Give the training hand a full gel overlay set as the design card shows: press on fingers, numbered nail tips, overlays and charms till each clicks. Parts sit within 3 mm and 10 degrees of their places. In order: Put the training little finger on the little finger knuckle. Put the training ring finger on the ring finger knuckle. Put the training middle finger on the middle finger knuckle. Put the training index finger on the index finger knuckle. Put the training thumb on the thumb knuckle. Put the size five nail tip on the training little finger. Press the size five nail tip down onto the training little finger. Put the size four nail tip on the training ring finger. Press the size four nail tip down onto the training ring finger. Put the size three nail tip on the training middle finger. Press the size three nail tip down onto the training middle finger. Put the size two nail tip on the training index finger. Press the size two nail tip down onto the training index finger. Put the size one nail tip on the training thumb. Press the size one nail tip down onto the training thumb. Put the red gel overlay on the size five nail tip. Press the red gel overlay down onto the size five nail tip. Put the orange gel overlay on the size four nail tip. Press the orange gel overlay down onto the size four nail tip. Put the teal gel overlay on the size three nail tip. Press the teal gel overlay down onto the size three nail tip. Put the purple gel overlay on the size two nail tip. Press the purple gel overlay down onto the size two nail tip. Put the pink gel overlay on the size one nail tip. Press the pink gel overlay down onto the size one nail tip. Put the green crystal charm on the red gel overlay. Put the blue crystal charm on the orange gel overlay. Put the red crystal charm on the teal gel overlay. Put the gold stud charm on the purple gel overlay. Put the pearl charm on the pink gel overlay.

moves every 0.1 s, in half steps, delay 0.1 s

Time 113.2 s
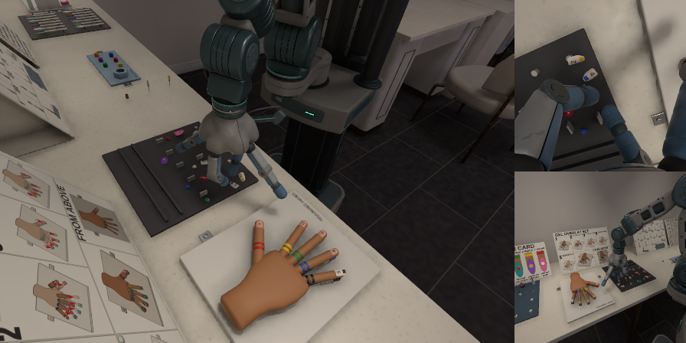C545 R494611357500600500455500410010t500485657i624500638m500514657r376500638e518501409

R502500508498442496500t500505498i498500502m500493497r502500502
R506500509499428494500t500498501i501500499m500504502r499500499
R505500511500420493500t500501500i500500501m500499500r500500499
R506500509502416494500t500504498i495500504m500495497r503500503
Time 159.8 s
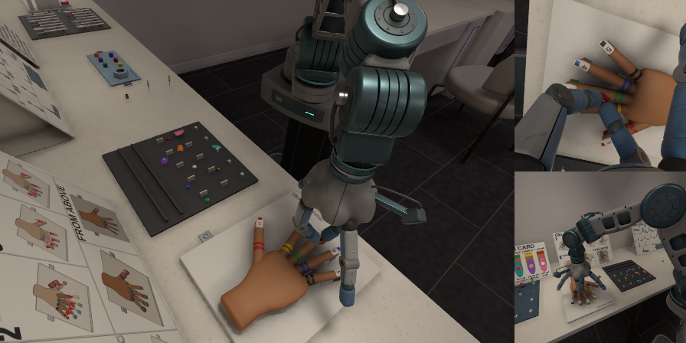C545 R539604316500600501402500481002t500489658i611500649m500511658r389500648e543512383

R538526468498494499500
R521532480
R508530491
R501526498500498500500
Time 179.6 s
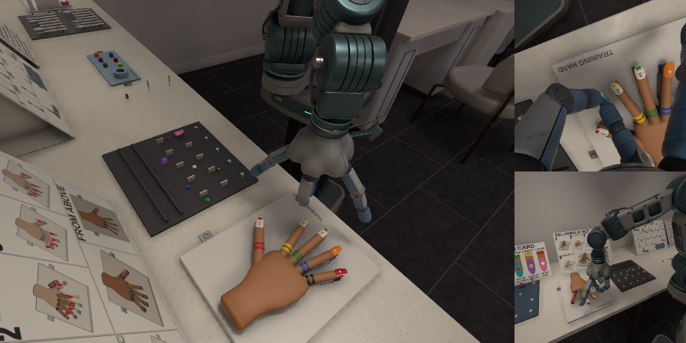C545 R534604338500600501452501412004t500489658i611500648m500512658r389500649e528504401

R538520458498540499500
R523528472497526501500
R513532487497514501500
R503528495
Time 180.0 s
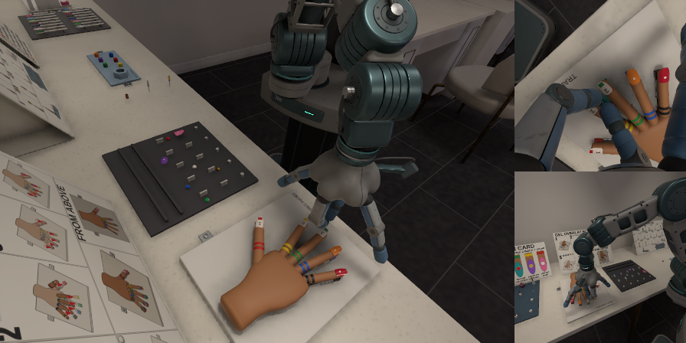C545 R542608329500600500428500431004t500489658i611500648m500512658r389500649e534508392

R501520498
R500512500
R500504500500500500500
hold
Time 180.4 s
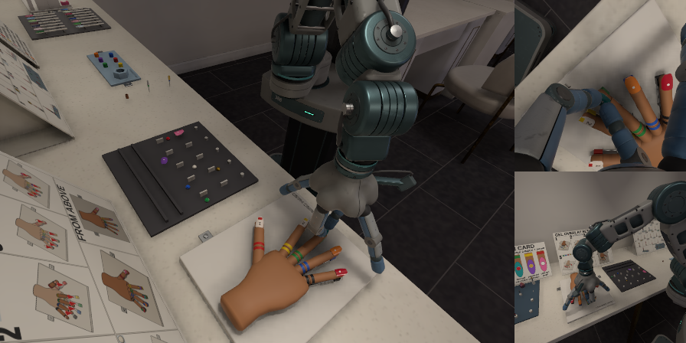C545 R543613329500600500426500432004t500489658i611500648m500512658r389500649e535509390

hold
Rt500503498m500495497r499500499
Rt500500499i506500496m500499498r494500495
Rt500497499i510500492m500503499r489500491
Rt500496500i511500491m500504500r489500491
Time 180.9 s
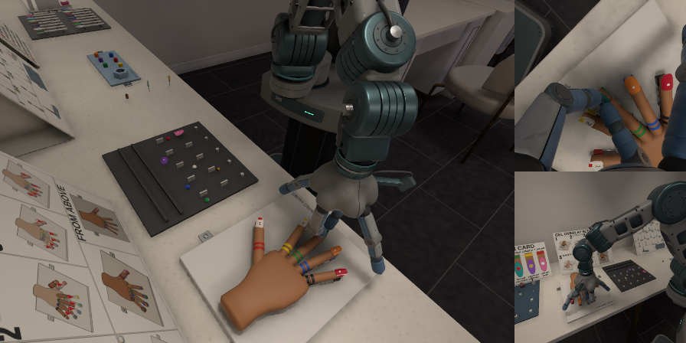C545 R543613329500600500426500432004t500488657i614500646m500512657r386500646e535509389

Ri508500493m500504501r493500494
Rr496500497
R500498500
R500494500r498500499
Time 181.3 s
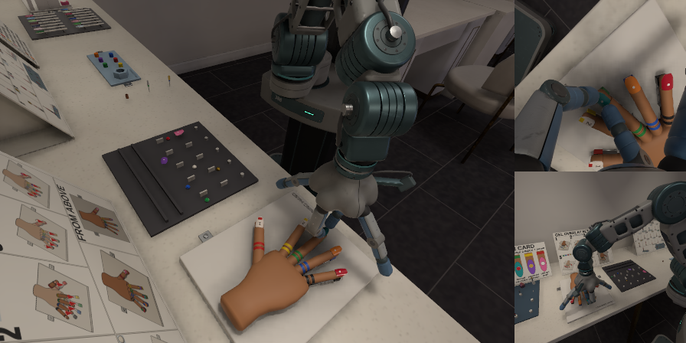C545 R543613329500600500426500432012t500485657i623500639m500515657r377500639e535509389

R504492505
R513494513
R514498514
R509504508
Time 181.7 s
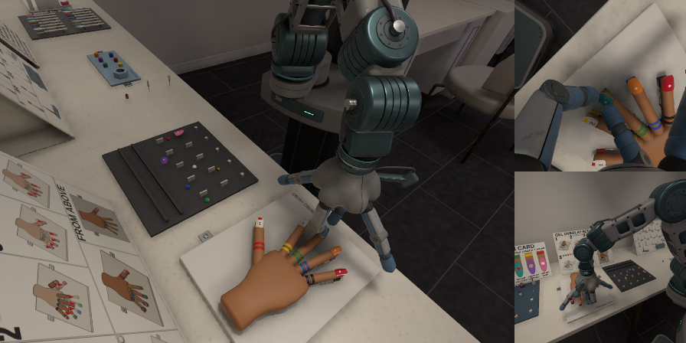C545 R545612330500600500426500432012t500485657i624500638m500515658r376500638e535509391

R502508501
R500512500
R500516500
R500520500
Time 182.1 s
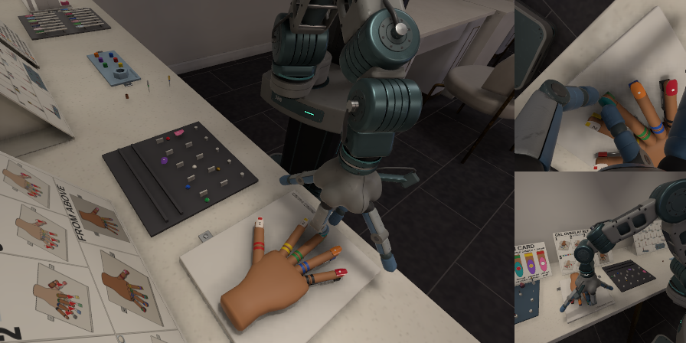C545 R545613330500600499426499433011t500485657i624500638m500514657r376500638e536508391

R501522503
Rm500504503
Rm500506504
Rm500507504
Rm500508505
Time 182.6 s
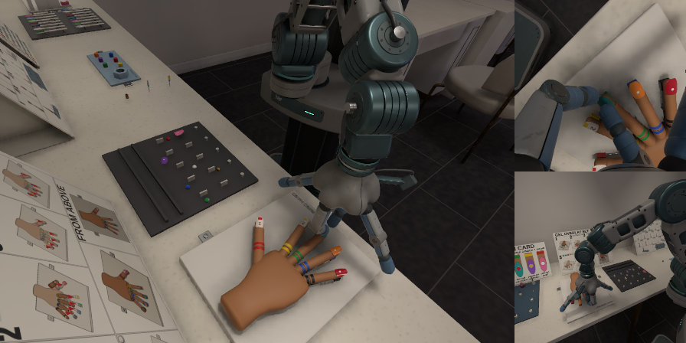C545 R544614330499600498426498433008t500485657i624500638m500512655r376500638e536509390

R504512505t500502500m500504504
R497492508504496498500t500504498i499500501m500500501r501500501
R487470513504494498500t500509495i497500503m500491495r504500503
R454462525503486499500t500514493i494500505m500482489r507500506
R426468539500476500500t500509496i493500505m500486492r507500506
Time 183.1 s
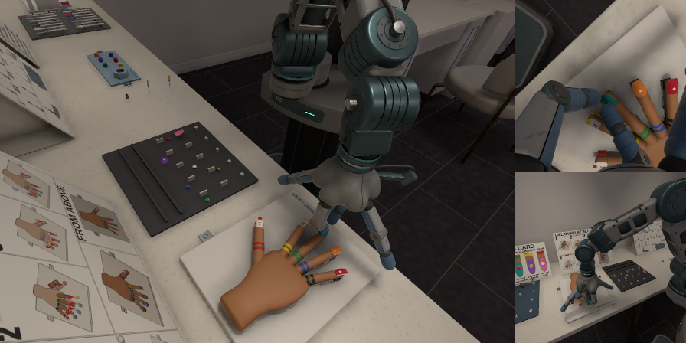C545 R544611331500600500428500431003t500489655i623500639m500511655r377500639e535508392

R402480550500470500500t500493504i503500497m500508505r497500497
R388486555501466498500t500495502i503500498m500504502r497500498
R382490561503464499500t500494503i506500495m500508504r494500495
R380494561502462501500t500498501m500503502
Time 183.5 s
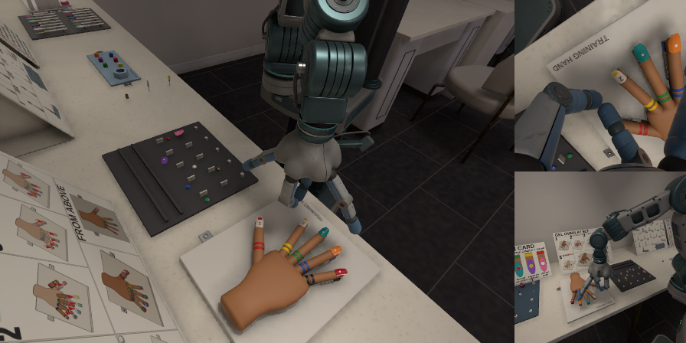C545 R525606341500600499443500418003t500488656i621500640m500511655r379500641e524503403

R382498561502462501500
R382498561500462500500
R381500560500462500500
R382502561502464501500
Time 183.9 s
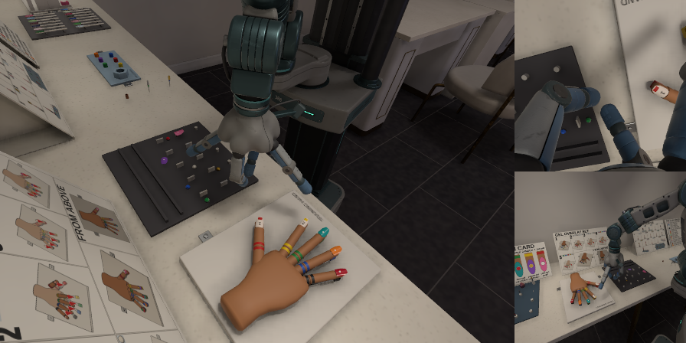C545 R500605354501600500468500405008t500487657i624500638m500514657r376500638e512502414

R382506561502464501500
R383506559500464500500
R390508556499466502500
R402510550501468503500
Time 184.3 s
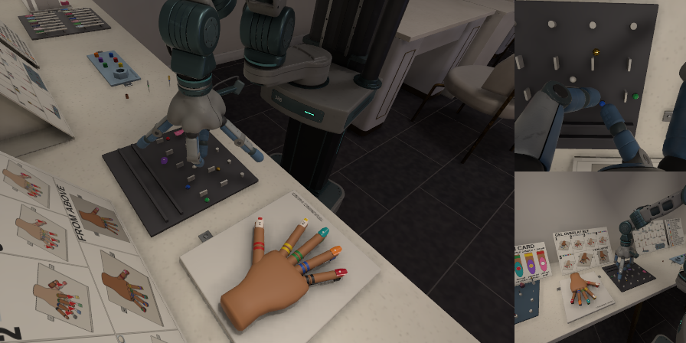C545 R476606367501600500494500400008t500487657i624500638m500514657r376500638e501502422

R417512541502472501500
R433514535500478500500
R453516524499486502500
R471516514499492502500
